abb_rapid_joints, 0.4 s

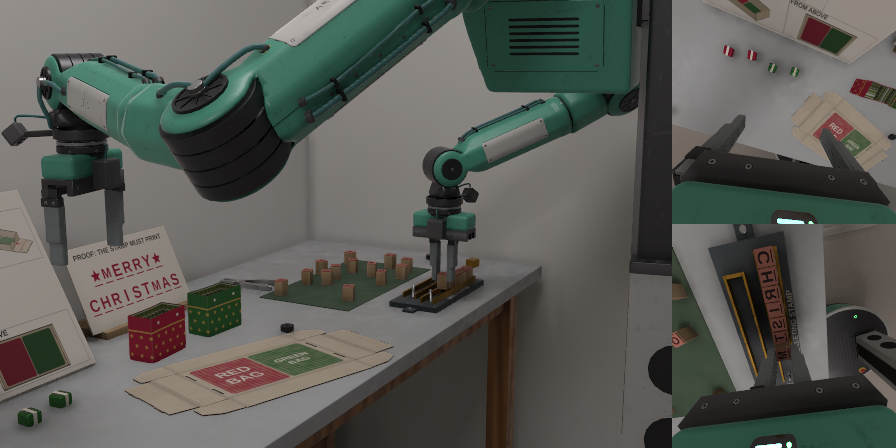R joints -21 57 -21 113 40 -69 132, 302 -410 51, 0 0 -100, -99 16 0, 20. L joints 41 42 -46 94 56 -98 36, 593 303 234, 0 0 -100, 0 -100 0, 110. Torso joints 829. Base. Camera -117 1284 486, 35 -92 -19, -94 -35 -1
T_ROB_R: MoveAbsJ [-21.0,56.9,-20.7,112.9,40.4,-68.6,132.3], vmax, fine, tool0;
T_ROB_R: g_MoveTo 19.6;
T_ROB_L: MoveAbsJ [41.2,41.8,-45.8,94.1,56.1,-98.0,35.9], vmax, fine, tool0;
T_ROB_L: g_MoveTo 110.0;
Set_torso [829.4];
Set_base [0.0,0.0,0.0];

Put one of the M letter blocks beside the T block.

T_ROB_R: MoveAbsJ [-20.5,55.8,-21.4,110.9,39.7,-67.5,131.3], vmax, fine, tool0;
T_ROB_R: g_MoveTo 0.0;
